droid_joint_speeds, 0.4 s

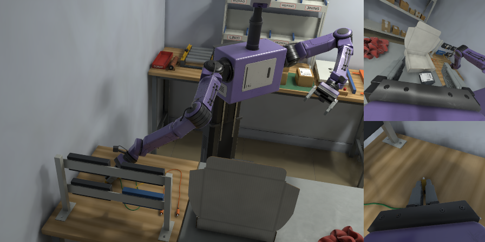R joints 76 40 -41 89 -14 39 -112, 87 -794 21, -5 -75 -65, -100 7 0, 13. L joints 139 61 38 129 30 -18 97, 461 53 397, 31 -92 -25, -87 -38 32, 94. Torso joints 831. Base. Camera 1415 -1247 1222, -72 45 -53, 51 86 4

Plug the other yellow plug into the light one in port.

[0.38, -0.16, -0.55, 0.42, -0.80, 0.75, -0.12, 0.99, -0.01, 0.00, 0.01, 0.00, 0.00, 0.01, -0.01, 0.00, 0.002, 0.000, 0.000, 0.000]
